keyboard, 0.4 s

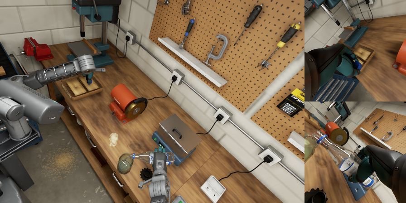R 243 858 445, 21 80 56, -4 -57 82, 56, tips 15 11 124, 21 81 125, 4 83 125, -12 83 122. L -206 758 839, 0 100 -2, 28 -2 -96, 22, tips 15 -29 124, 24 -67 126, 6 -65 125, -11 -43 56. Base. Camera 1002, 18 70 70, 97 -24 0

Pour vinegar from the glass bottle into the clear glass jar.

R> a1 r2 l1 x15 L> x15
